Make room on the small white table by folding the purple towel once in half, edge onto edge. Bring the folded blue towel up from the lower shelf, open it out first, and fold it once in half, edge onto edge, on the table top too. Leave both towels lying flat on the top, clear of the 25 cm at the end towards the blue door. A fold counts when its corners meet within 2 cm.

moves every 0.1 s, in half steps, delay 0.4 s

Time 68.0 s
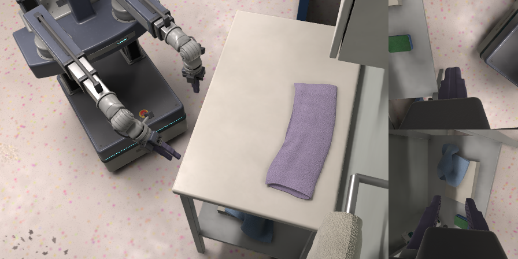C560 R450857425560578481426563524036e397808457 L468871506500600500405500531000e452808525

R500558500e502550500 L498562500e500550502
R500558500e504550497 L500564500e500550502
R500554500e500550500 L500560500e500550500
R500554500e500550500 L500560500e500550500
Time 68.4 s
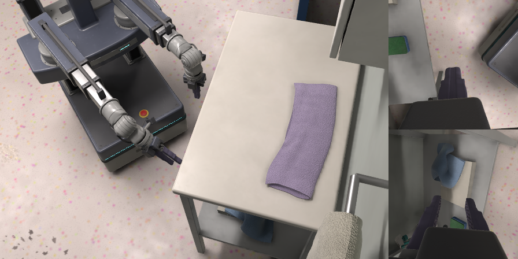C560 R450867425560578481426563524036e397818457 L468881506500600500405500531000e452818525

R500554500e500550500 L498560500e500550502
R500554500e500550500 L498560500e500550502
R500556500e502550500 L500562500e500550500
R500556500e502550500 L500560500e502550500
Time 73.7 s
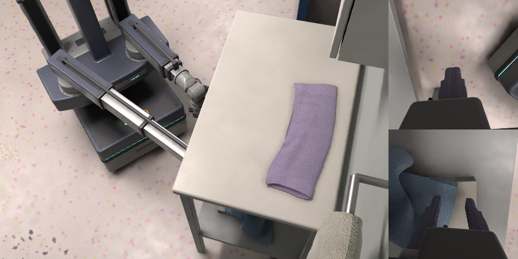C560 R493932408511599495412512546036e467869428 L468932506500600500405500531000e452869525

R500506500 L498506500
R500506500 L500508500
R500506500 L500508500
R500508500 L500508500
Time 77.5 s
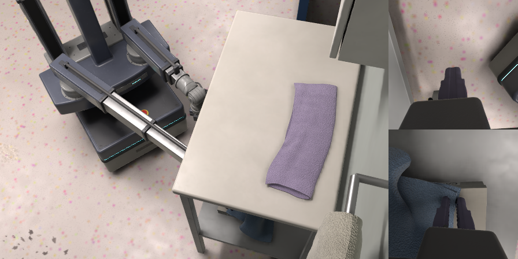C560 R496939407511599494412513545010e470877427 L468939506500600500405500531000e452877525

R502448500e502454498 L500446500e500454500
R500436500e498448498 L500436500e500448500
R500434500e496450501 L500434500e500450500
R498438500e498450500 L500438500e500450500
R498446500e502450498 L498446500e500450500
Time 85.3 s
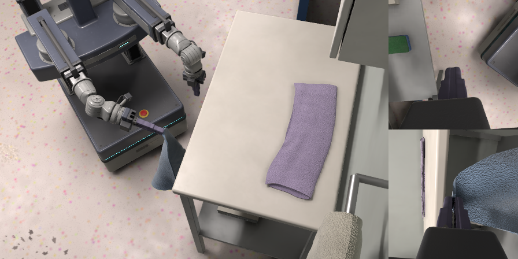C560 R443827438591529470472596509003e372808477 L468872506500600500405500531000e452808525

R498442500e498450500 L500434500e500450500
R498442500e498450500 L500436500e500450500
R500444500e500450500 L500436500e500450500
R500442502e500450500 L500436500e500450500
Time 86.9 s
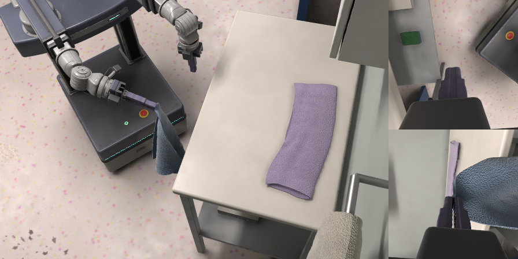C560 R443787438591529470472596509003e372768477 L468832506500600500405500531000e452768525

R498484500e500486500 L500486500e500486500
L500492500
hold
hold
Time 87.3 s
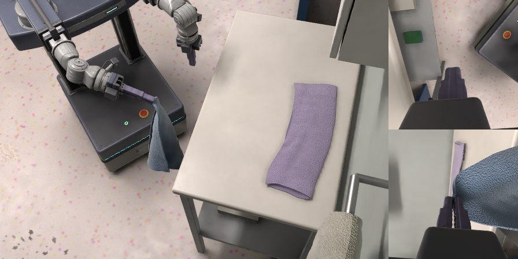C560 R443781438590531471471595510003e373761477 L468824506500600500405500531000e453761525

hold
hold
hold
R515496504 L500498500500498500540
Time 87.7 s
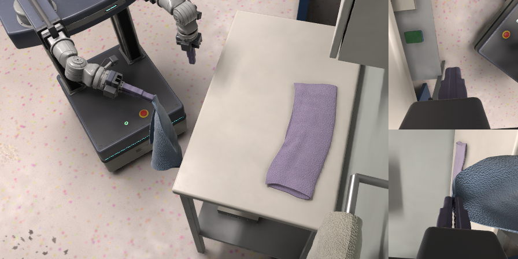C560 R442779438590531471470595510003e372759477 L468822506500600500405500531000e453759525

R531494507500498498500 L502498502500496498540
R561494513 L506500501500494498540
R584492518497500496500 L509500503500492498540
R600492517 L510498502497490496540
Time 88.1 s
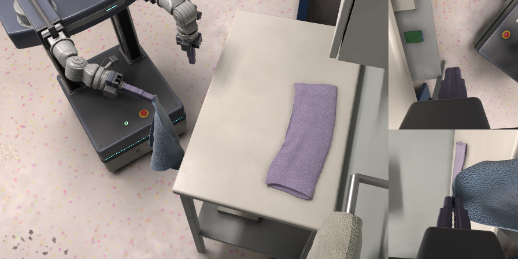C560 R443779438590531471470595510003e373759477 L468822506500600500405500531000e453759525

R605490515497500496500 L510498502497488496540
R608490508 L510498502497486496532
R607492502499500496500 L512498502499486496500
R608494492 L514498502499484494500
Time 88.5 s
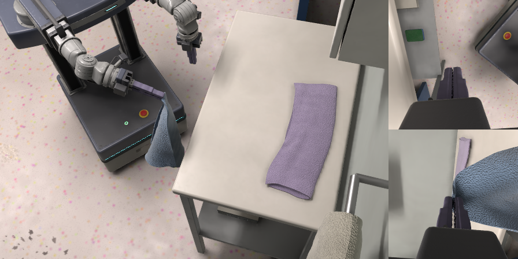C560 R455778441591530471472595509003e385759479 L469822506501600500404501527009e453759526

R607494482 L514498500497484494500
R602494469 L514498500497484494500
R599496459500498498500 L514498500497482494500
R595496447 L514498500497482494500
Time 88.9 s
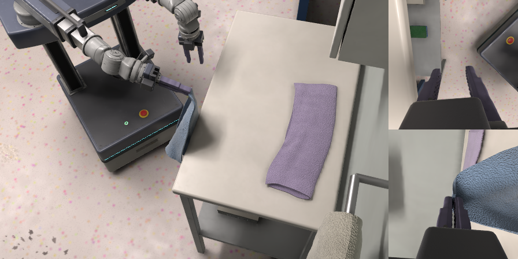C560 R476777442591528470473596509003e403759477 L472822507504600499402504518045e453759527

R593498444 L514498500495482495500
R590498438 L514498500495484495500
R585498435 L514496498497484496500
R582498429 L512496498497484496500
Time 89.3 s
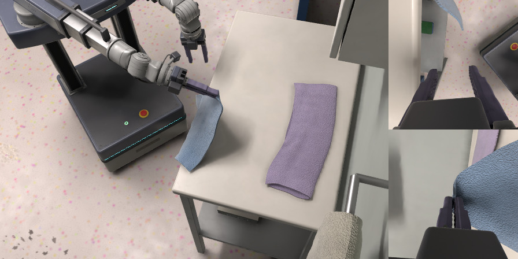C560 R496777435592528471474596508003e422759468 L475822507508600498401508506046e454759527

R580498425 L512496498497484496500
R575500420 L512496498495484495500
R569500419500500500500 L512496496495486495500
R561500422 L510496497497486496500
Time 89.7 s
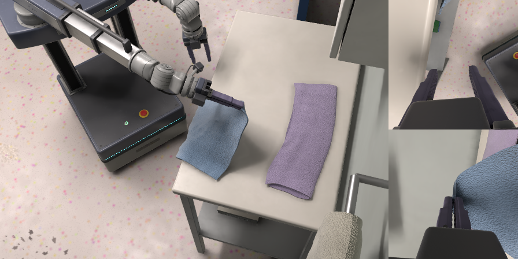C560 R512777425592528471474596508003e435759459 L477822507511599496401511496046e454759528

R548500432 L508496499497488496500
R533498449498502500500 L506496499
R519498467 L504496499498496498500
R508498485
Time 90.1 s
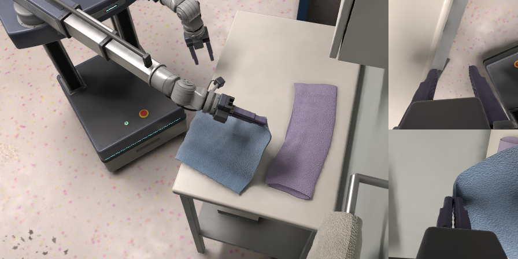C560 R528777407591528471473596509003e453759440 L480821506515599495402514484046e454759528

L500498500500498500500
L498498500
R498496500
hold
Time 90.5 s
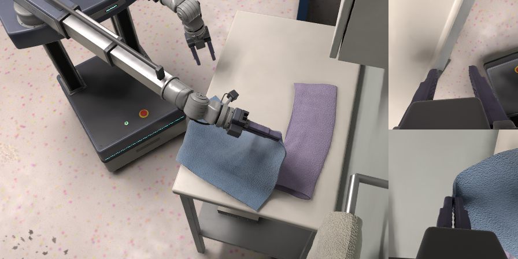C560 R535778398591529470472596509003e459759433 L481821506516598494403515479046e455759528

hold
hold
hold
hold
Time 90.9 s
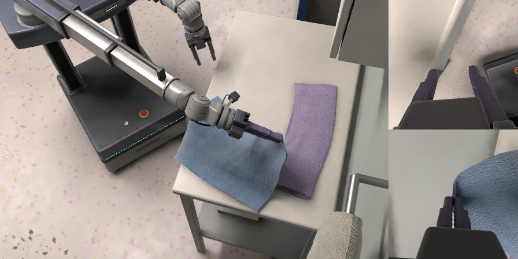C560 R535778398591529470472596509003e459759433 L481821506516598495404515478046e455759528

hold
hold
hold
hold
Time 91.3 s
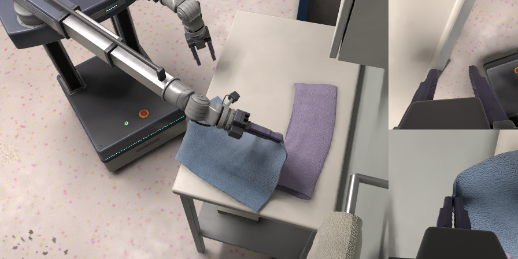C560 R535778398591529470473596508003e459759433 L481821506516598495403515478046e455759528

hold
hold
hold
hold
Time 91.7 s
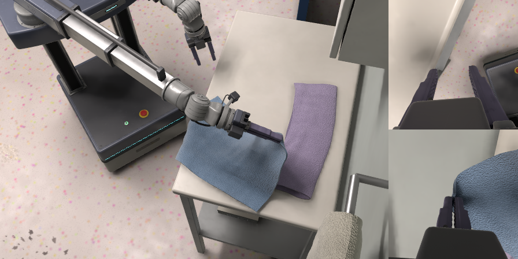C560 R535778398591529470473596508003e459759433 L481821506516599495403515478046e455759528

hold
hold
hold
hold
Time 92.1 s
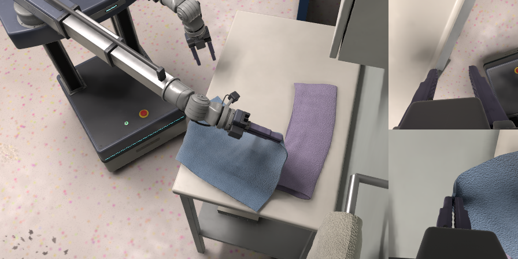C560 R535778398591529470473596508003e459759433 L481821506516599495403515478046e455759528

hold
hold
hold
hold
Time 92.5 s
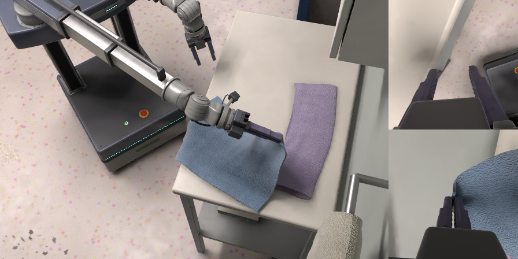C560 R535778398591529470473596508003e459759433 L481821506516599495403515478046e455759528

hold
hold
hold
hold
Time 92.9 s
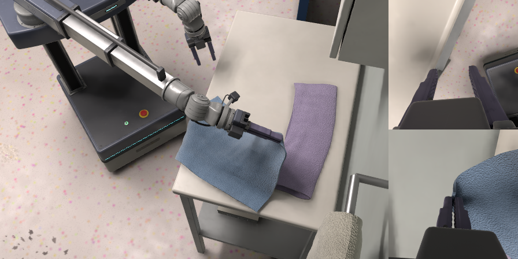C560 R535778398591529470473596508003e459759433 L481821506516599495403515478046e455759528

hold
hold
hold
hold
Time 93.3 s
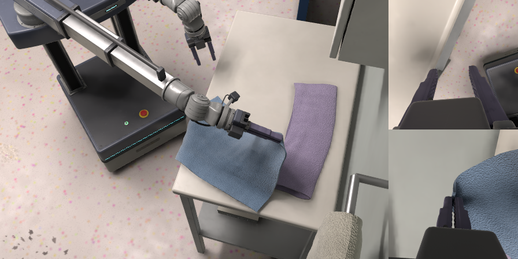C560 R535778398591529470473596508003e459759433 L481821506516599495403515478046e455759528

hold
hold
L502498488500496500500
L508498471498490500500
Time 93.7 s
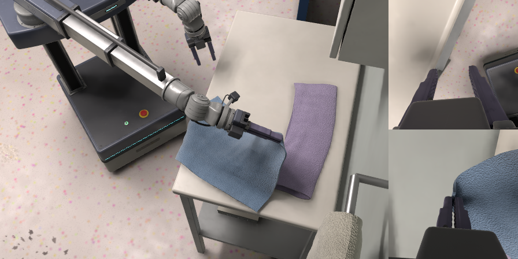C560 R535778398591529470473596508003e459759433 L481821506516599495403515478046e455759528

L515498441496482503500
L520498420496476503500
L526498403497472507500
L527500399495472509500
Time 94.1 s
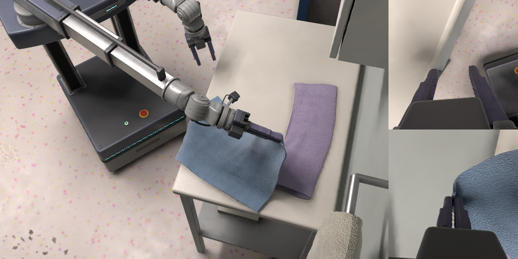C560 R535778398591529470473596508003e459759433 L482821504516599495404515477046e455759525

L527500399496474515500
L525500407497476521500
L517500427500482524500
L514498447500488526500
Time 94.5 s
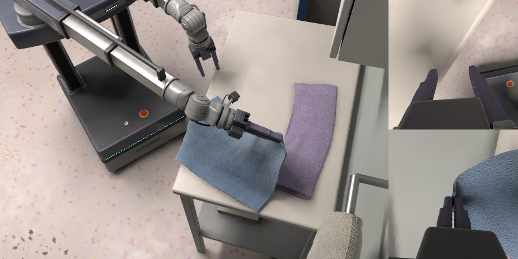C560 R535778398591529470473596508003e459759433 L485821491515599495408513464046e460759514

L507496469499494520500
L504496483500496514500
L499496494
L500496498
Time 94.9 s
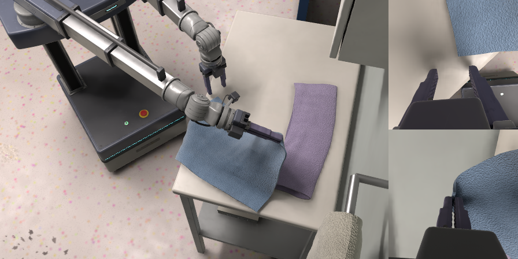C560 R535778398591529470473596508003e459759433 L490822473504600495414501449046e473759496

hold
hold
L499496496
L499496492498498500500
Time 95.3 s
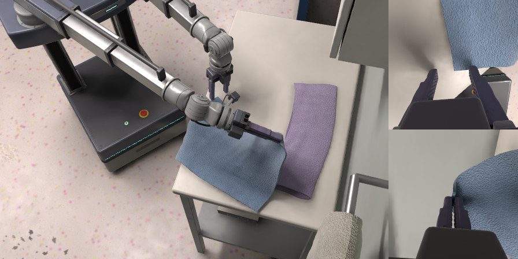C560 R535778398591529470473596508003e459759433 L491822468493600496416492446046e480759491

L500496484498494500500
L499496480500494500500
L499496482500494500500
L498496488
hold
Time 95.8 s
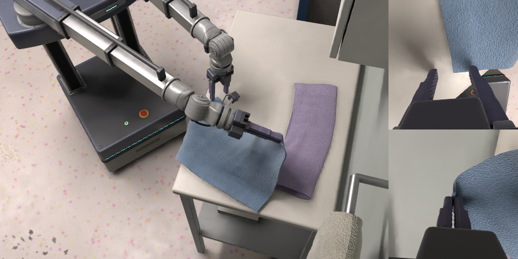C560 R535778398591529470473596508003e459759433 L492822467493600495417491445046e480759490

L498496498
hold
hold
hold
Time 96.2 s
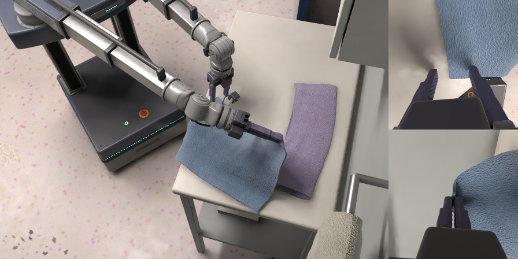C560 R535778398591529470473596508003e459759433 L491822464493600495419491443046e481759487

R498498500 L500498500
R498500500 L500500500
R498502500 L498502500
R498504502 L498504502
R498504502 L498504502
R500504502 L500504502
R500506500 L498506500
R498506500 L498506500
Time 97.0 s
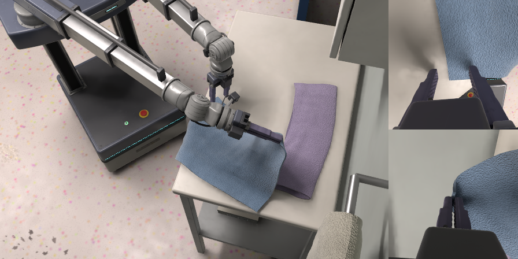C560 R535778398591529470473596508003e459760433 L491823464493600495418491443046e480760487

R498508500 L498508500
R498508500 L498508500
R498508500 L500508500
R498498500e500500500 L498498500e500500500
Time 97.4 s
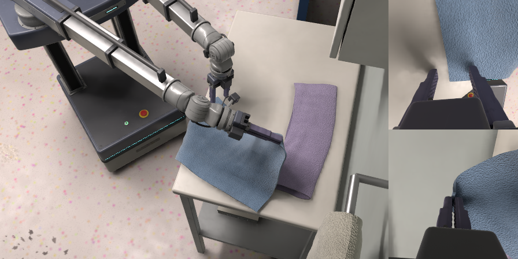C560 R535780398591529470473596508003e459761433 L492824464493600495418491443046e481761487

R502498498
hold
hold
hold
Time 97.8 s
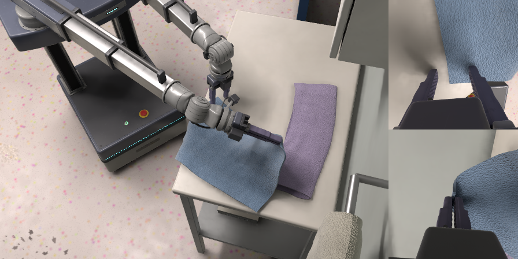C560 R534781398591528470473596508003e459763433 L491825464494600495418493443045e480763487

hold
L500498500498500502460
L498498500498500502460
L498498500498500502460
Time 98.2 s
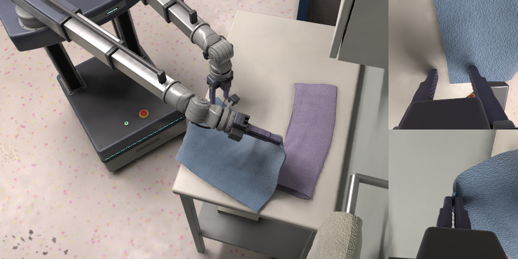C560 R535781398591528470473596508003e459763433 L491825464493600495418492443046e480763487

hold
L498498500
L496496499500500500465
hold
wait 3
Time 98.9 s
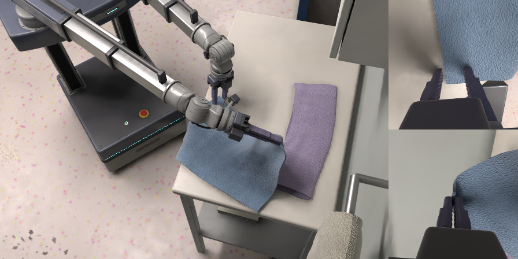C560 R535781398591528470473596508003e459763433 L492825464493600495418491443023e481763487

hold
hold
hold
hold
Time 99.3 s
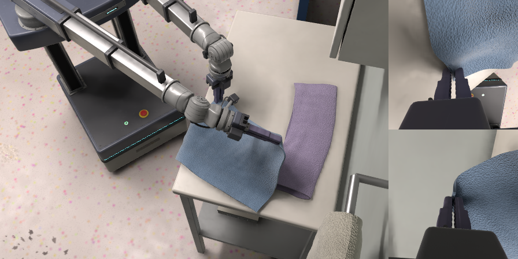C560 R534780398591528470473596508003e459763433 L491825464493600494418491443003e480763487

hold
R500494500e500494500 L502492500e502494500
R500482500e500482500 L502482500e502482500
R500472500e500472500 L502472500e502472500
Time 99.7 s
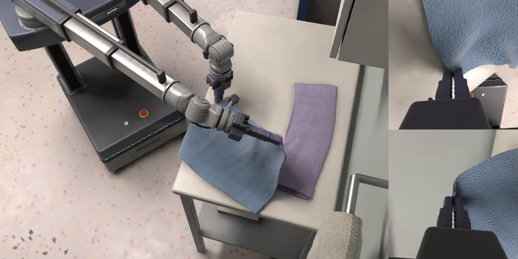C560 R535781398591528470473596508003e459763433 L491825464493600494418491443003e480763487

R498470502e500474500 L500472500e502474500
hold
hold
hold
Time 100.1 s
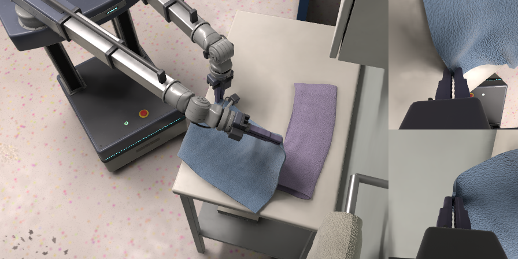C560 R535779398591529470473596508003e459760433 L491824464493600495418491443003e480760487

hold
hold
hold
R484498504 L497496509500504498500
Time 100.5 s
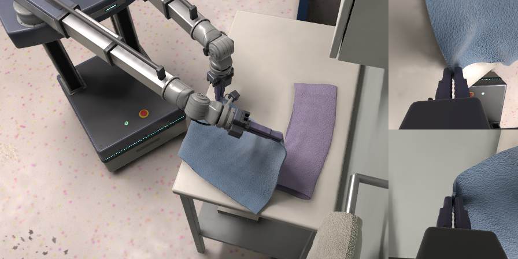C560 R535777398591529470473596508003e459758433 L492821464493600495418491443003e480758487

R465498511 L494498517499508494500
R435498522500500500500 L491498532498518488500
R411500529500500502500 L486498543497524482500
R394502536 L485496551499530480500
R388506537501500504500 L486494553501530478500
R386510537503500506500 L484494555501532480500
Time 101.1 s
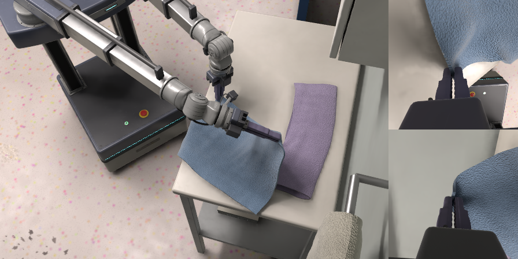C560 R531777399591529470473596508003e453758435 L491821466495600495416493446003e478758490

R388512537503500508500 L482494555501530482500
R388516537503500508500 L482494557504530483500
R386518537503500510500 L480494558506530485500
R386522537504500512500 L474494558506530487500
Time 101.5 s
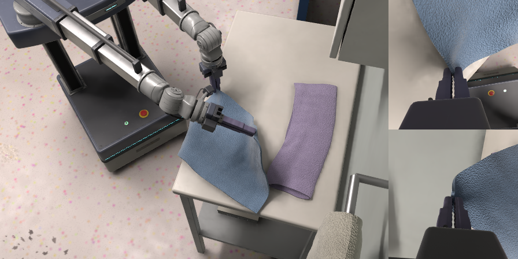C560 R511778406590531470471595509003e434758443 L489821475507600494407505463003e468758501

R388526537504500514500 L470496559505530491500
R390536537507500517500 L467496562505528495500
R394544536508498523500 L467498562506526499500
R398558533510498529500 L468500557507524503500
